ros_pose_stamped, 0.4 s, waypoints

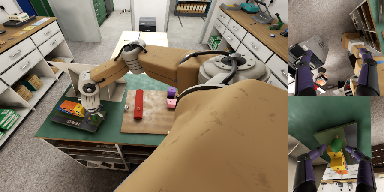R 502 -209 75, 38 -2 -93, 1 100 -1, 51, tips 0 -34 146, 0 33 146. L 383 427 629, 0 0 -100, 0 -100 0, 126, tips 0 75 146, 0 -74 147. Base. Head -56 49. Camera 61 -64 665, 37 -55 -75, -83 -56 0
right_pose: {position: {x: 0.5022, y: -0.2095, z: 0.0746}, orientation: {x: 0.004, y: 0.981, z: -0.007, w: 0.192}}
right_gripper: {position: 0.0505}
right_thumb: {thumb_x: 0.0000, thumb_y: -0.0338, thumb_z: 0.1455}
right_index: {index_x: 0.0000, index_y: 0.0333, index_z: 0.1464}
left_pose: {position: {x: 0.3826, y: 0.4270, z: 0.6290}, orientation: {x: 1.000, y: 0.000, z: 0.000, w: 0.001}}
left_gripper: {position: 0.1261}
left_thumb: {thumb_x: 0.0000, thumb_y: 0.0746, thumb_z: 0.1460}
left_index: {index_x: 0.0000, index_y: -0.0741, index_z: 0.1465}
base: {forward: 0.0000, left: 0.0000, turn_left: 0.000}
head: {pan: -0.974, tilt: 0.848}

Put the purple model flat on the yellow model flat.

right_pose: {position: {x: 0.5026, y: -0.2095, z: 0.0960}, orientation: {x: 0.004, y: 0.982, z: -0.008, w: 0.191}}
right_gripper: {position: 0.0508}
right_thumb: {thumb_x: 0.0000, thumb_y: -0.0339, thumb_z: 0.1455}
right_index: {index_x: 0.0000, index_y: 0.0334, index_z: 0.1464}
left_pose: {position: {x: 0.3824, y: 0.4270, z: 0.6291}, orientation: {x: 1.000, y: 0.000, z: 0.000, w: 0.000}}
base: {forward: 0.0002, left: -0.0001, turn_left: 0.000}
